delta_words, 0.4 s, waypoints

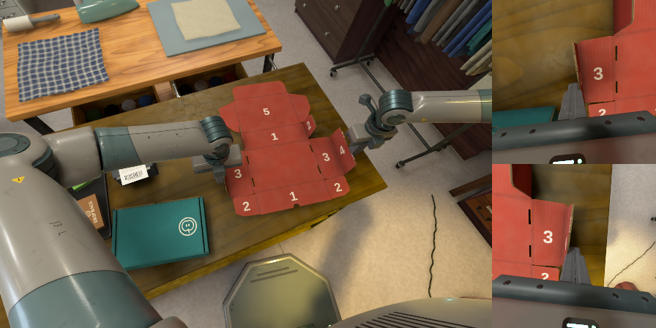R 396 741 388, 0 100 0, 98 0 21, 0. L -45 740 291, 1 100 0, 98 -1 21, 0. Base. Camera 781, 5 91 42, 100 -5 0

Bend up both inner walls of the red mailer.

R right 55 up 19 away 16 tipaway 0 open 5 L left 58 up 18 near 7 tipaway 1 open 1 B501500500
